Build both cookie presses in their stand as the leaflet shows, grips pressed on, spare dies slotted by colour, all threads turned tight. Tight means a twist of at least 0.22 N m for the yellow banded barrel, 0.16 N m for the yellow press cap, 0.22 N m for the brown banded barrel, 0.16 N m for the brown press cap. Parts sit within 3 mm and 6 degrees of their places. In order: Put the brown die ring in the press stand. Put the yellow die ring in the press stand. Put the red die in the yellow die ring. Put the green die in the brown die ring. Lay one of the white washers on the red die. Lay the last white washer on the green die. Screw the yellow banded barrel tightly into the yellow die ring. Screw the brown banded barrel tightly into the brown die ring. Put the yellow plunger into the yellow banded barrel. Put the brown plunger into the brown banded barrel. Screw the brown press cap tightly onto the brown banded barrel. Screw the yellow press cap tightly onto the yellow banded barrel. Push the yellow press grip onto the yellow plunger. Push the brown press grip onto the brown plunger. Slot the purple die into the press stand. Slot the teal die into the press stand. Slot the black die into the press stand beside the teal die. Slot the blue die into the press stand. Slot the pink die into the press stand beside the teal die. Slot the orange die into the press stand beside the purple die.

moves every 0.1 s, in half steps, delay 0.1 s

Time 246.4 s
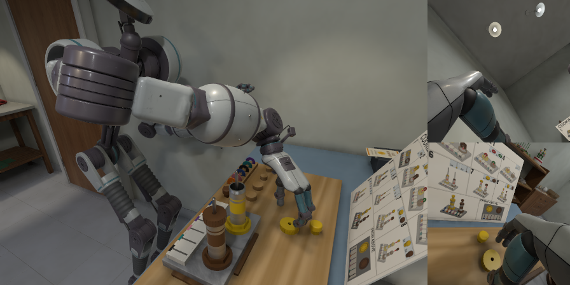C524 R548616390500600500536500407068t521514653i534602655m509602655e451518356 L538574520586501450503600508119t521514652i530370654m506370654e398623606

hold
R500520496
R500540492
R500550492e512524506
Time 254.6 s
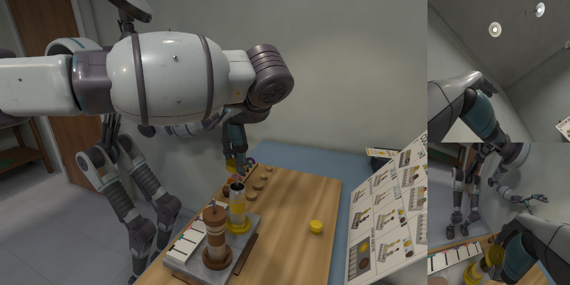C524 R511574389501600499481501598045t522524653i534589654m509589654e414513340 L538574520586501450503600508119t521514652i530370654m506370654e397622606

R500500500
hold
R500504500
R500516500
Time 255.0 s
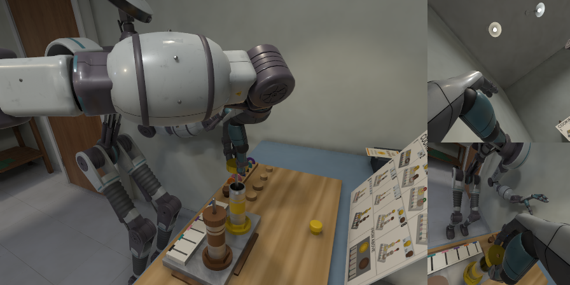C524 R511574389501600499481501598045t522524653i534589654m509589654e414513340 L538574520586501450503600508119t521514652i530370654m506370654e397622606

R500530500500500498500
R498534500
R498528500
hold
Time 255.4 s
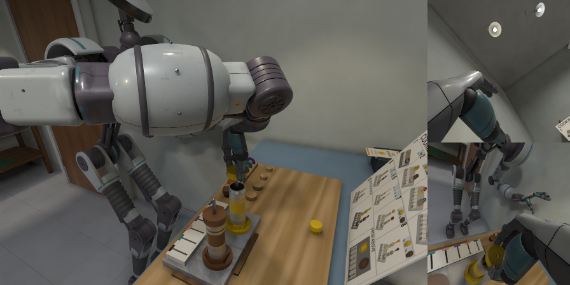C524 R511579389501600499481501598045t522524653i534589654m509589654e414516340 L538574520586501450503600508119t521514652i530370654m506370654e397622606

R500512500t501516497i499492499
hold
hold
R500498498
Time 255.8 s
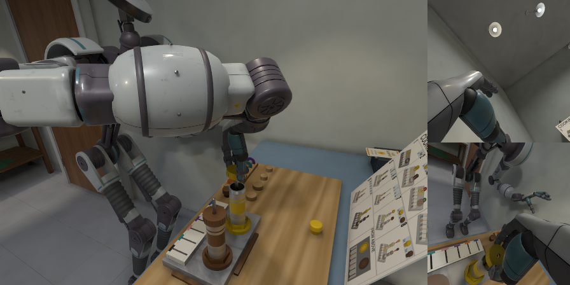C524 R511579389502600499481501598045t522523653i534589654m509588654e414516340 L538574520586501450503600508119t521514652i530370654m506370654e397622606

R500484500e496488500
R500472500e496484500
R500466500e500482502
R500476502 Le500498500
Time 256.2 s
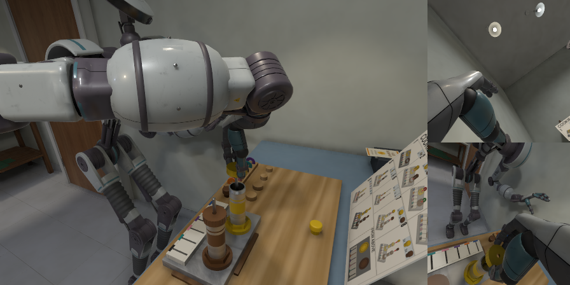C524 R511576389502600499481501598045t522523653i534589655m509589654e414515340 L538574520586501450503600508119t521514652i530370654m506370654e398623606

R502490500
hold
hold
hold
